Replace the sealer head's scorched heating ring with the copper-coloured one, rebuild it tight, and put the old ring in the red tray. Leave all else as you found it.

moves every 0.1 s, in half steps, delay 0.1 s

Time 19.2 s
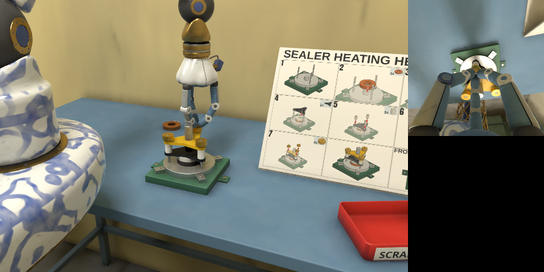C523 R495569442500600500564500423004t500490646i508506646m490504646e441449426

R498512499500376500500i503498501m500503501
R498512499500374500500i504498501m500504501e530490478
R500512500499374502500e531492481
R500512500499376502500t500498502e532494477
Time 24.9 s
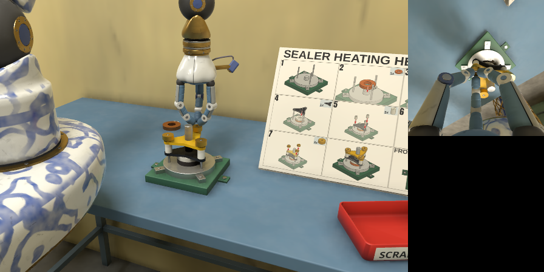C523 R495568442499600500478500402006t500488647i510505647m490505647e435453432

R500510500500420500500
R499510502500388500500
R499510502500376500500i501501501
R499510502502374501500t500501499m501502501
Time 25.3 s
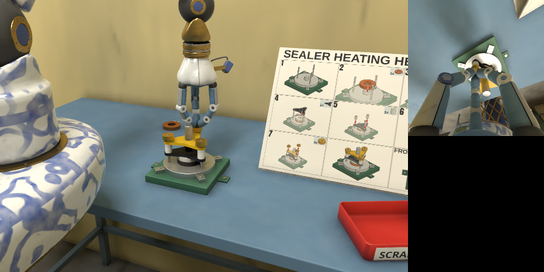C523 R495569442500600500534500406005t500488647i509505646m490504646e440449427

R499510502501374503500
R500508500501376503500
R499510502501376503500m501503501e529492476
R499510502501374503500t500502499i502502501e528494478
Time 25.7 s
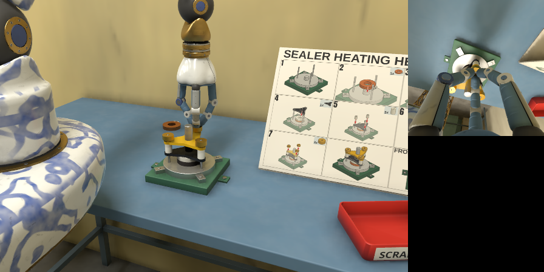C523 R495569442500600500595500469006t500488647i509505646m491504646e446446420

R499510502500376500500
R499510502502374501500i502501502
R499508502501374503500m500504502
R499508502499374502500
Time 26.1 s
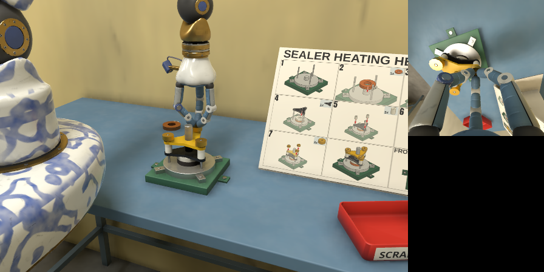C523 R495569442500600500584499554006t500489646i509505646m491504646e451444414

R499510502499376502500t500502500i502501502
R499510502501376503500
R499510502501374503500
R499510502502374501500m500504502
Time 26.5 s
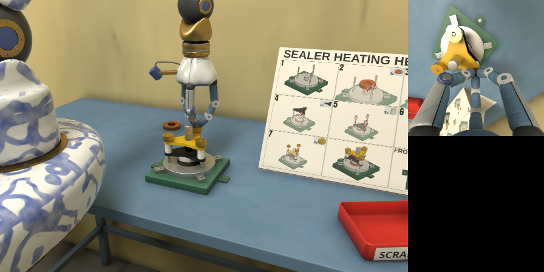C523 R495569442500600500510500600005t500489647i509506646m491505646e457443409

R499510502500376500500
R499510502499376502500
R499510502499374502500m499505501
R499510502502406501500
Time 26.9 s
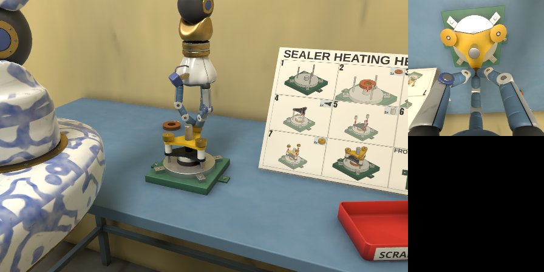C523 R496569442500600500428500570005t500489647i509505647m491505647e462443404

R497510501502454501500
Rt500501499
R499510502i503501502
hold
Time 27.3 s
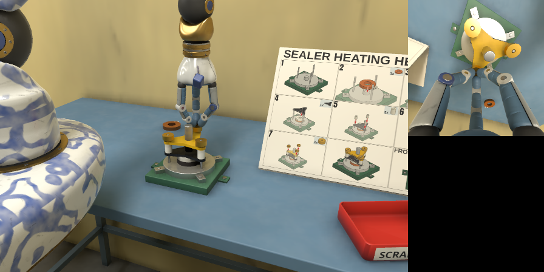C523 R495569442500600500411500545005t500489647i509505647m491506646e463443402

R499510502500466500500m498503502
R499510502500418500500e516506494
R499510502500386500500
R499510502500378500500m497503502
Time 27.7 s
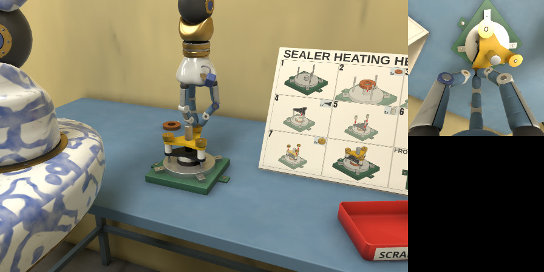C523 R495569442500600500400500498005t500489647i509505647m492506646e466443400

R499510502502408501500
R499510502502454501500
Ri504502502
R499510502500496500500
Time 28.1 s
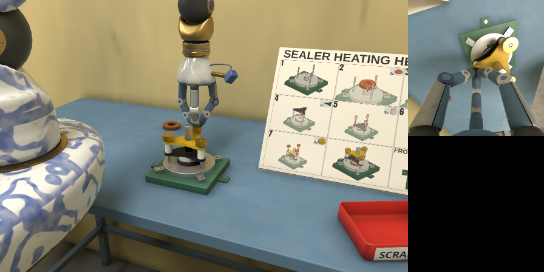C523 R495569442500600500409500458005t500489647i509505647m492506646e468444397

Rm496502502
R499504502
R500494500
R500490500500530500500t500502500
R500494500500578500500t500500501i501500500m499500500
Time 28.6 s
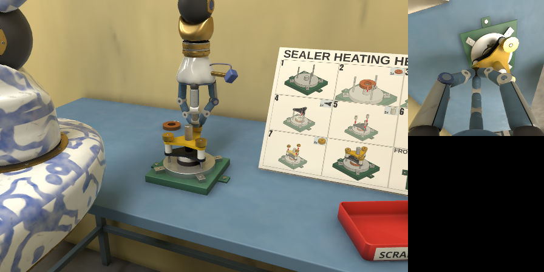C523 R495568442500600500408500460009t500490646i512507648m489507648e467443397

R499498502500610500500t500499501i498499499m501498499
R502498501498618499500i497499498m502498498
R500498500498620499500t500499500m502498499
R500500500498620499500
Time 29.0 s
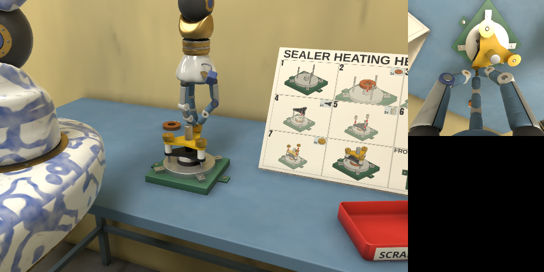C523 R495567442500600500407500537007t500490647i510506647m490506647e462442402

R500500500498622499500i499499500
R500500500498622499500
R500500500500620500500
R500500500500620500500
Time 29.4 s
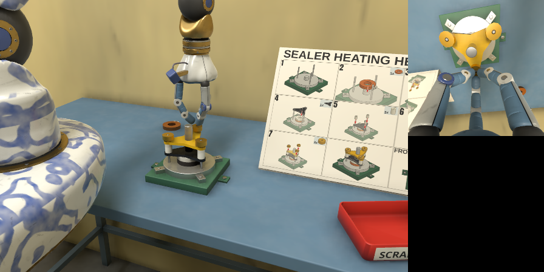C523 R495567442500600500472500596006t500489647i509505647m490505647e458442407

R500500500498622499500
R500500500498622499500e471504531
R500502500498620499500
R500500500499620497500
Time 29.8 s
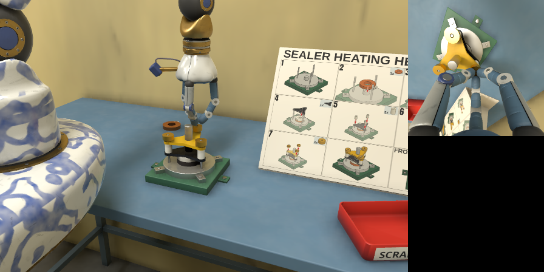C523 R495567442499600500557500582006t500489647i509505647m491505647e452443412

R501500498499622497500
R501500498500622500500
R500500500500620500500
R500500500498620499500
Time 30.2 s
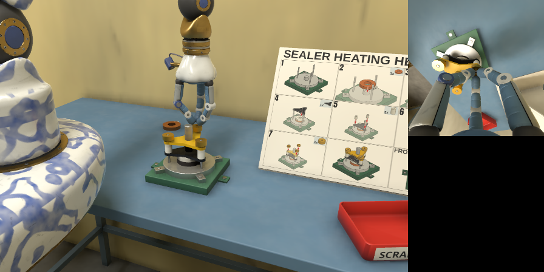C523 R495567442499600500600501506006t500489647i509505647m491505647e447444417

R500500500498622499500
R500500500499622497500
R500500500499622497500
R498500499498622499500
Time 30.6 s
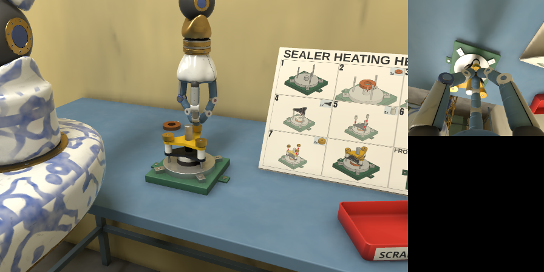C523 R495567442500600500567500426006t500489647i509505647m491505647e441447424

R500500500500620500500
R500500500501620498500
R500506500499590497500
R500516500498540499500
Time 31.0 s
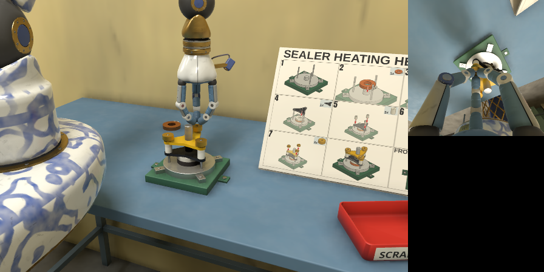C523 R495567442500600500495500400006t500489647i509505647m491505647e437450428

R500516500500478500500e508508506
R501510498500420500500
R500510500499388502500i501500500
R500510500499376502500
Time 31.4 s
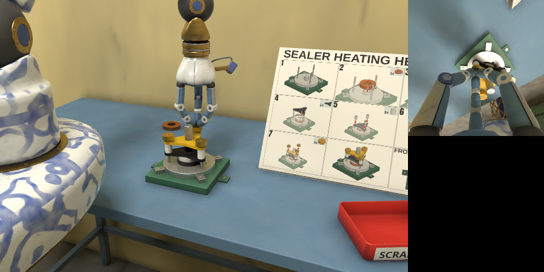C523 R495569442500600500513500401005t500489646i508505646m490505646e439450427

R500510500500376500500m501501500
R500510500502374501500i502500501
R501510498501374503500
R501508498499376502500t500499501
